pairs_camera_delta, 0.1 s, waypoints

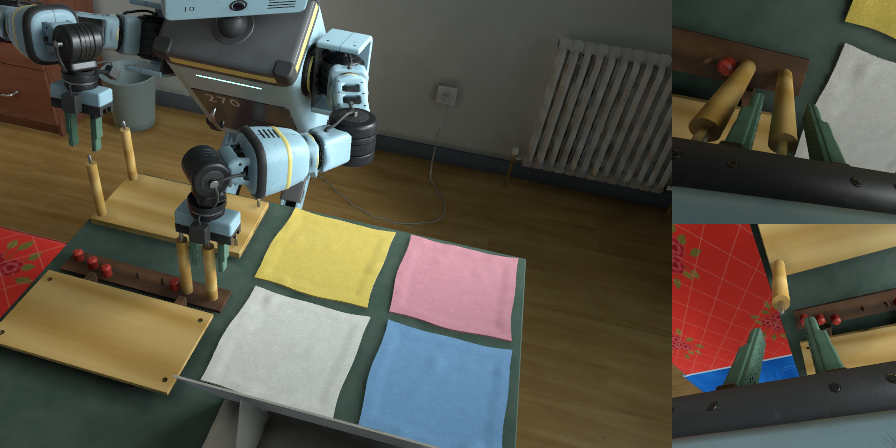R -523 -170 1333, -12 87 48, 96 23 -17, 42. L -245 72 1240, -9 79 61, 96 23 -17, 42. Base. Camera 981, 7 -76 -65

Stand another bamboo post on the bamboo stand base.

R: position x=+0 y=+0 z=+0 rotation rx=+0.2 ry=-0.2 rz=+0.3 | L: position x=-1 y=+2 z=-1 rotation rx=-0.4 ry=+0.4 rz=-0.1 | base forward=+0 left=+0 turn_left=+0.0
